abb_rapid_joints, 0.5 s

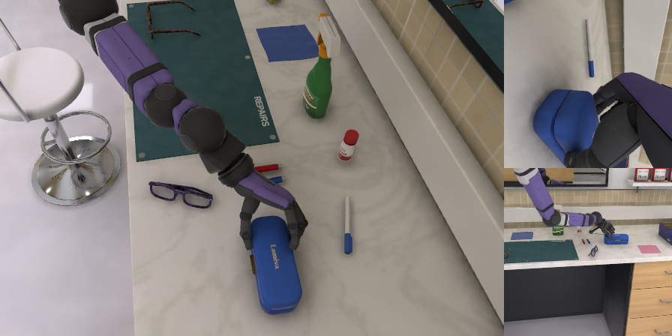R joints -28 19 68 -14 -34 -59, 552 335 49, 67 -9 -74, 9 100 -3, 64, tips 15 6 123, 20 85 123, 3 85 123, -12 79 120, -28 80 107. Torso joints 447. Base. Camera 865 204 721, -57 15 -81, 21 98 4
MoveAbsJ [-27.6,19.0,67.6,-13.7,-34.3,-59.0], vmax, fine, tool0;
g_MoveTo 63.6;
Set_thumb [15.1,6.5,123.0];
Set_index [19.9,85.2,122.8];
Set_middle [3.5,85.0,122.9];
Set_ring [-12.2,79.4,119.7];
Set_little [-27.6,80.1,106.5];
Set_torso [447.2];
Set_base [0.0,0.0,0.0];

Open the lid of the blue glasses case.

MoveAbsJ [-37.0,25.0,63.9,8.9,-48.1,-78.3], vmax, fine, tool0;
g_MoveTo 48.5;
Set_thumb [13.9,20.4,121.0];
Set_index [20.2,77.4,123.1];
Set_middle [4.1,75.2,121.8];
Set_ring [-12.2,79.2,119.7];
Set_little [-27.7,80.6,106.2];
